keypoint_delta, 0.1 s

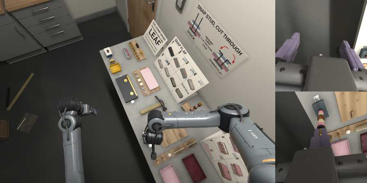R 74 834 28, 0 100 -1, 98 0 22, 3. L -300 780 157, 0 100 0, 99 0 17, 94. Base. Camera 1043, 0 93 36, 100 0 0

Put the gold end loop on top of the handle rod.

R500501500465500503536500501 L500500500 B500500500
